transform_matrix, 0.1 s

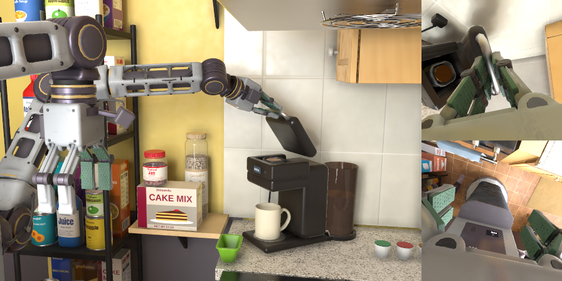R 351 34 340, 0 0 -100, 0 -100 0, 112. L 609 733 418, 64 64 -42, 35 24 90, 14. Camera 655 -543 532, -17 97 -16, 98 17 0
right matrix: 1.000 0.000 -0.002 0.351 0.000 -1.000 -0.002 0.034 -0.002 0.002 -1.000 0.340; gripper: 0.112
left matrix: -0.678 0.354 0.644 0.609 0.731 0.245 0.637 0.733 0.068 0.903 -0.425 0.418; gripper: 0.014

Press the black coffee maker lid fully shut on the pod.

right matrix: 1.000 0.000 -0.001 0.351 0.000 -1.000 0.000 0.034 -0.001 0.000 -1.000 0.340
left matrix: -0.681 0.356 0.640 0.608 0.728 0.236 0.644 0.733 0.078 0.904 -0.420 0.420; gripper: 0.000
